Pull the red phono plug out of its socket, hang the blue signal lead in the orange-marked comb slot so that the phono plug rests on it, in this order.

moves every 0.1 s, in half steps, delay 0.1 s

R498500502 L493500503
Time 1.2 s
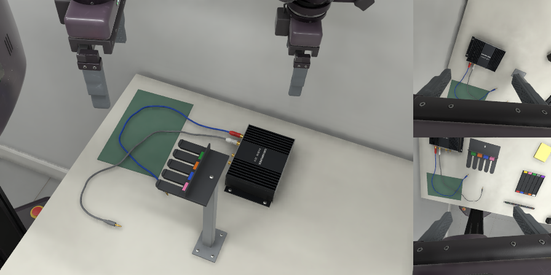C553 R469619368500600500493500400110e409559319 L540660410500600500492500400110e467598433

B496498502
B485492509
B472484517
B461478522
B454475525
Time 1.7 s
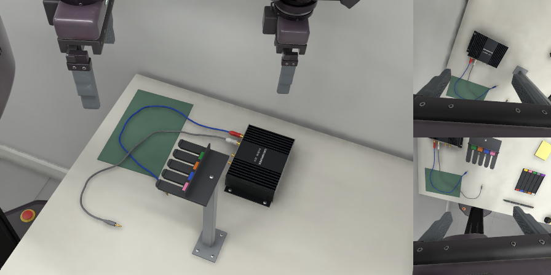C553 R462619368499600500496500400110e405559317 L533661412499600500496500400110e460597433

B453474526
B458476525
B468482519
B481489512
R509502507 L507506507
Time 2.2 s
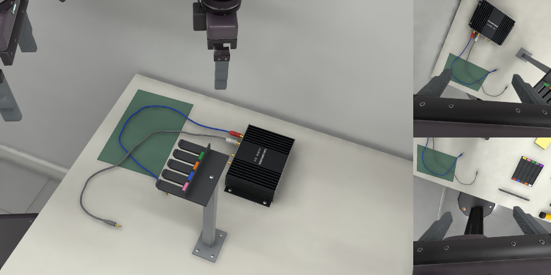C553 R440619362500600500505500400110e389559308 L506659413500600500505500400110e433598428

hold
hold
hold
hold
hold
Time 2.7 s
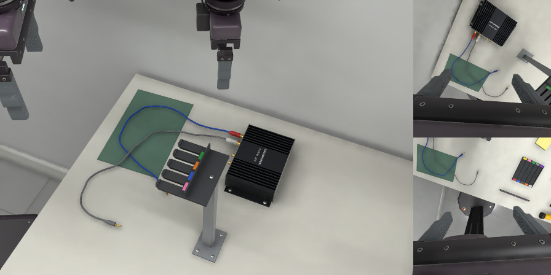C553 R442619363500600500505500400110e388559307 L507660414499600500505500400110e431598427

hold
hold
hold
hold
L505522505499508496460e507504523
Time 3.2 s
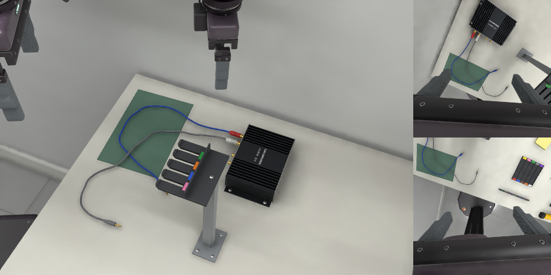C553 R441619363500600500505500400110e388559307 L507660414500600500505500400110e431598427

L517548509495516491460e511506548
L524574514494522489460e515516565
L526590518494526487500
L521596521496524485460
L513600522498524488460
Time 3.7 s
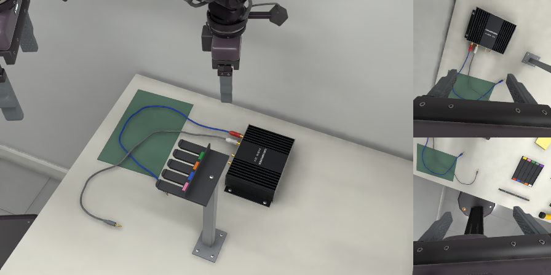C553 R441619363500600500505500400110e388559307 L513678417508600496487497401082e434600441

L507598523499524490460
L505598523499522490460
L505598523501520490467
L505596523501518492500e510562516
L504578517501514494500e509564507
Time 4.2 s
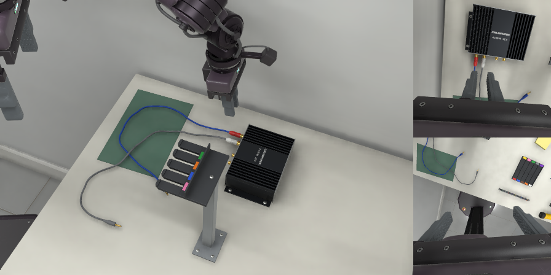C553 R441619363500600500505500400110e388559307 L516706423515599493466499406013e437612454

L503554510501508496500e506550501
L499526506
L496506501
hold
hold
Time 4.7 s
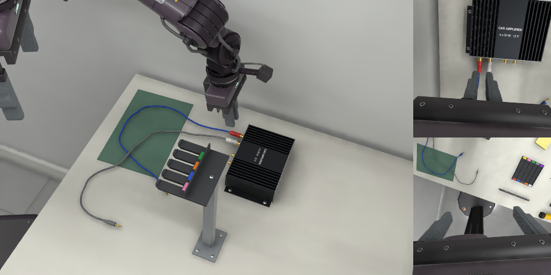C553 R441619363500600500505500400110e388559307 L517716425517598493461500408013e438622456

hold
hold
hold
L494498499
hold
hold
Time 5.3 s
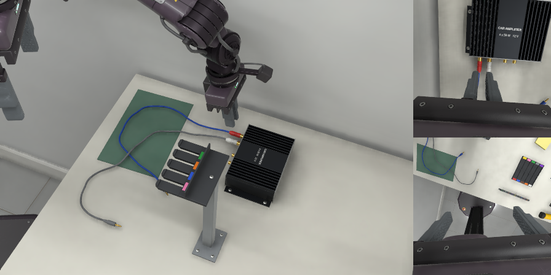C553 R441619363500600500505500400110e388559307 L516716425517598493461500408013e438622456

hold
L507520505502500500500
L515542506
L514546502
L508540499
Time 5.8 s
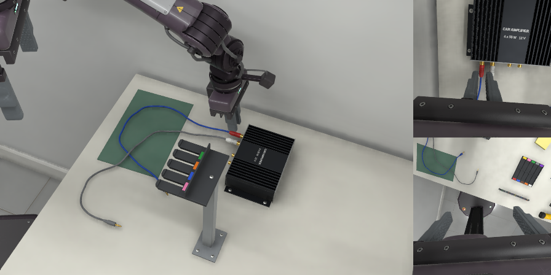C553 R441619363500600500505500400110e388559307 L519722425517598493461500408013e439626452

L502530498
L498522498
L498514502
L498508502
hold
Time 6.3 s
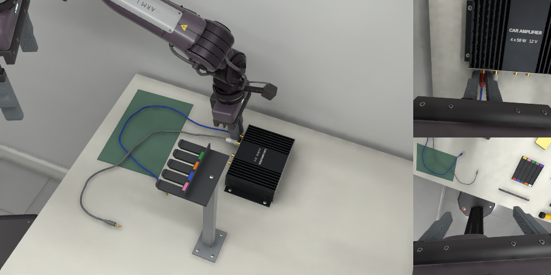C553 R441619363500600500505500400110e388559307 L520729425517598493461501408013e439633447

hold
L496498501500500500488
hold
hold
hold
hold
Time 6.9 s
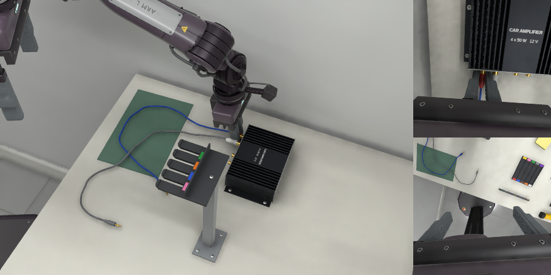C553 R441619363500600500505500400110e388559307 L520730425517598493461500408010e439634446

hold
hold
L492498503
L485498506
L474498510e500500528
L464496513
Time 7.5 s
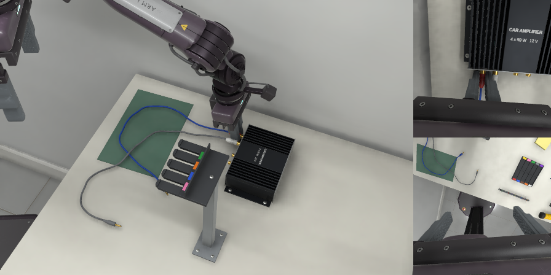C553 R441619362500600500505500400110e388559307 L520730425518598493461501408010e439633448

L457490516
L466478513
L477466509
L483462504
L492472501
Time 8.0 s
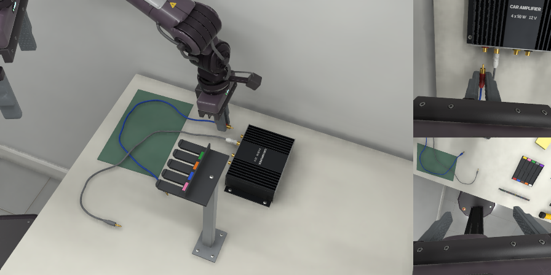C553 R440619363500600500505500400110e388559307 L512724429517598493461501408010e437628461

hold
hold
hold
L490486474503498490500
L480472445505496480500
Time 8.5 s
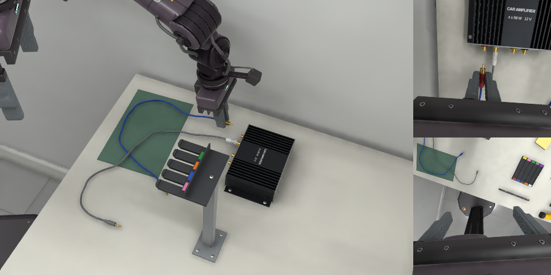C553 R441619363500600500505500400110e388559307 L512722428518598494462501408010e436626462

L472458427506496475500e494474511
L465452422504496470500e498470502
L461450420501496466500
L458450425499496464500
L457450433497498465500
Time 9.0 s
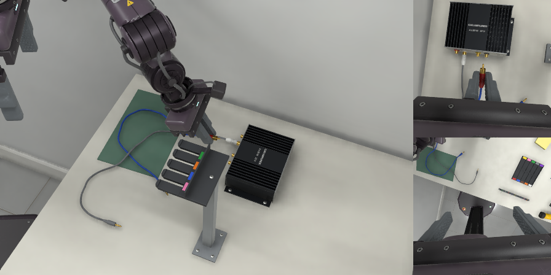C553 R441619363500600500505500400110e388559307 L503710407545589498468514406010e435619466

L456450439493500465500
L457450447491500464500e499482494
L458450452489502466500e499482492
L458450456488504468500
L459448460486504468500
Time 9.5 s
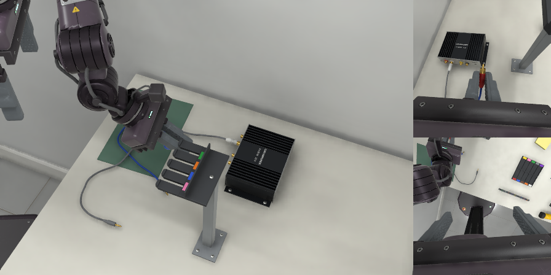C553 R441619363500600500505500400110e388559307 L493698393569572493473517405010e434614465

L463448462484504467500e504516503
L467448463484504467500e500538512
L471444465484504467500e502544514
L477438466484504467500e498532512
L487432462483504467500e499504504
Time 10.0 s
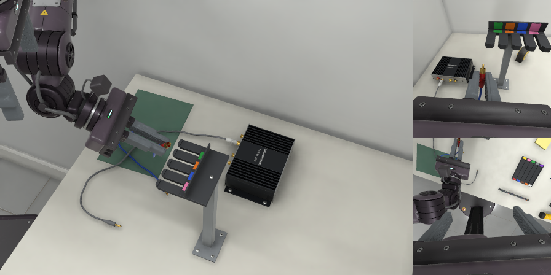C553 R441619363500600500505500400110e388559307 L483681381588542480473511404010e435620467

L498430459483504467500e502468486
L506438460486502474500e503450466
L511450465489502480500e503446462
L507470479494502489500e502462474
L501490494499500496500e500486488
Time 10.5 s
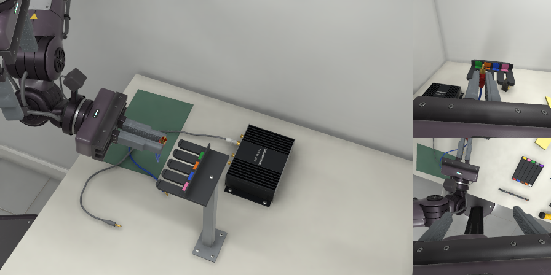C553 R441619362500600500505500400110e388559307 L484665371595517474473504404010e435615462

hold
hold
hold
hold
hold
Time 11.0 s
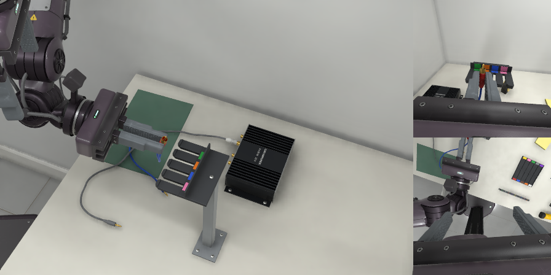C553 R441619363500600500505500400110e388559307 L484665371595516474473504404010e435613461

hold
hold
hold
hold
hold
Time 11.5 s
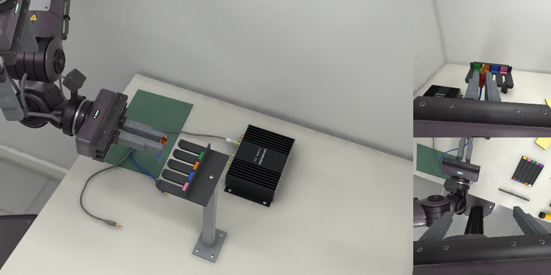C553 R441619363500600500505500400110e388559307 L484665371595516474473504404010e435613461

hold
hold
hold
hold
L509498493
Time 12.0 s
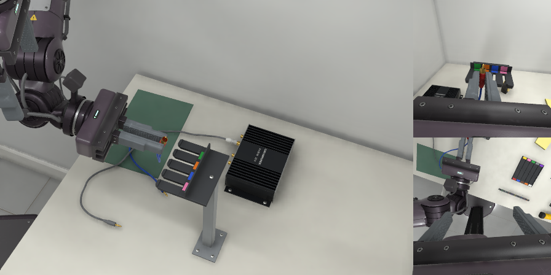C553 R441619363500600500505500400110e388559307 L484665371595516474473504404010e435613461

L522498487
L529498484500502500500
L529498484e500482484
L526502488
L521506493
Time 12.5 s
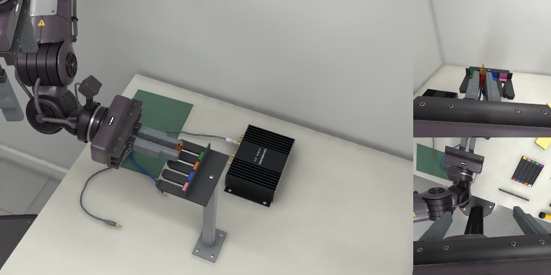C553 R441619362500600500505500400110e388559307 L491665367595516474473504404010e435610457

L513504494
L507506497
hold
hold
hold
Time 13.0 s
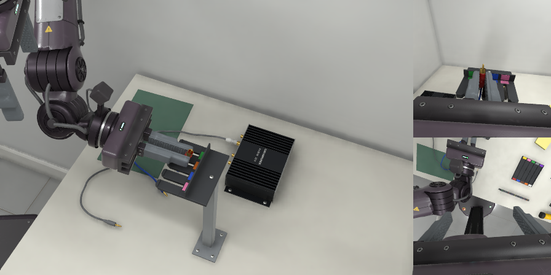C553 R441619362500600500505500400110e388559307 L495667366595516473472504404010e436608454

L498498500
hold
hold
L498498502500500500511
hold
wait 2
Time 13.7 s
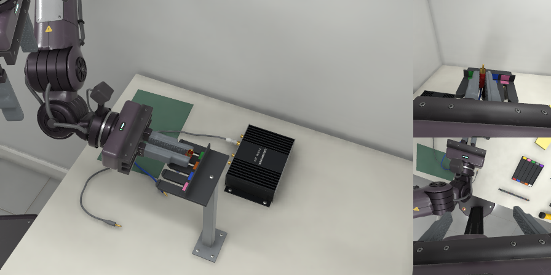C553 R441619363500600500505500400110e388559307 L495667366595516473472504404010e436609454

hold
hold
L496498501
L485496504
L471492508500500500529
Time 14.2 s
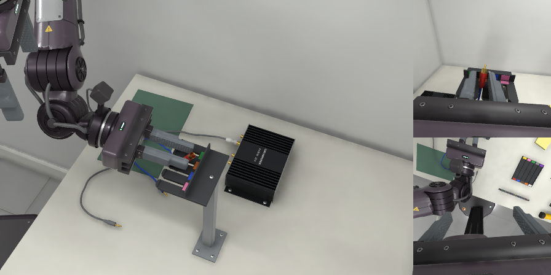C553 R441619363500600500505500400110e388559307 L495667366595516473472504404021e436609454

L448488513
L431484518
L428484522
L437486519
L460490510
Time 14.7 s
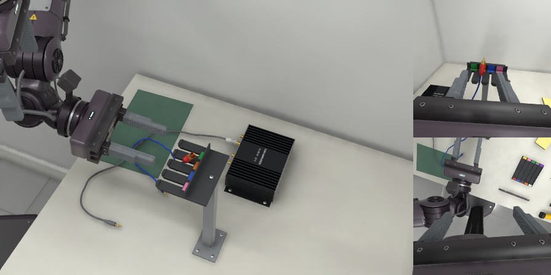C553 R441619363500600500505500400110e388559307 L481664370595516473472504404050e435619464

L483494504
hold
hold
hold
hold
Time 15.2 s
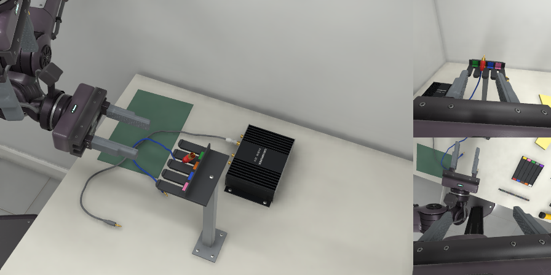C553 R441619363500600500505500400110e388559307 L476663372595516473472504404050e435625467

hold
hold
hold
hold
hold
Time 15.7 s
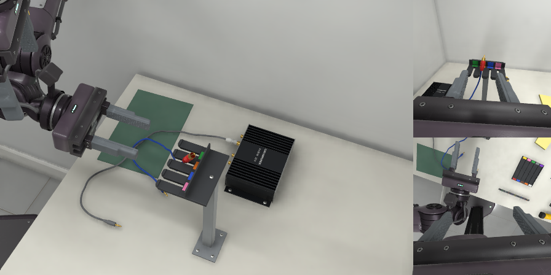C553 R441619363500600500505500400110e388559307 L476663372595516473472504404050e435625467

hold
hold
hold
hold
hold
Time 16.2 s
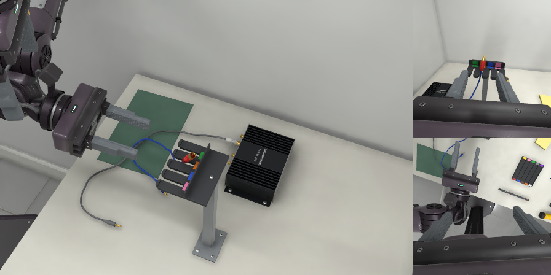C553 R441619363500600500505500400110e388559307 L476663372595516473472504404050e435625467

done
